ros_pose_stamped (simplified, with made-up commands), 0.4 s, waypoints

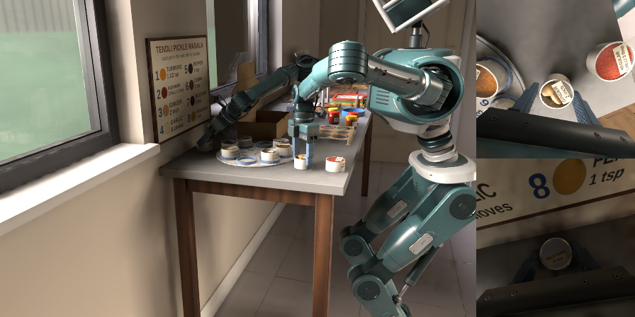R 728 -71 39, 69 -17 -70, -25 -97 -1, 65. L 379 127 30, 0 0 -100, -50 86 0, 64. Base. Camera 449 1401 431, 10 -95 -30, -99 -10 -3
right_pose: {position: {x: 0.7276, y: -0.0714, z: 0.0389}, orientation: {x: 0.916, y: -0.118, z: 0.382, w: 0.041}}
right_gripper: {position: 0.0651}
left_pose: {position: {x: 0.3787, y: 0.1273, z: 0.0301}, orientation: {x: -0.260, y: 0.966, z: -0.001, w: 0.000}}
left_gripper: {position: 0.0644}
base: {forward: 0.0000, left: 0.0000, turn_left: 0.000}

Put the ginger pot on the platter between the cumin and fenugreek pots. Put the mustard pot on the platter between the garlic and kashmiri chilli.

right_pose: {position: {x: 0.7277, y: -0.0715, z: 0.0392}, orientation: {x: 0.916, y: -0.118, z: 0.382, w: 0.041}}
right_gripper: {position: 0.0511}
left_pose: {position: {x: 0.3786, y: 0.1274, z: 0.0304}, orientation: {x: -0.260, y: 0.965, z: -0.001, w: 0.000}}
left_gripper: {position: 0.0529}
base: {forward: -0.0001, left: -0.0001, turn_left: 0.000}
